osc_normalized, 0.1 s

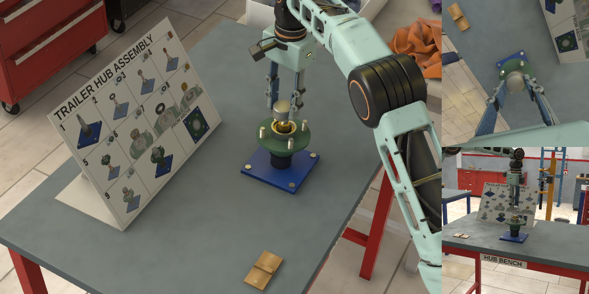R 528 -378 195, 1 0 -100, 98 -18 1, 45. Base. Camera 81 619 1076, 38 -63 -68, -85 -52 0

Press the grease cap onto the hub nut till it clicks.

[-0.003, -0.016, -0.009, 0.001, 0.001, 0.069, 0.49, 0.000, 0.000, 0.000]
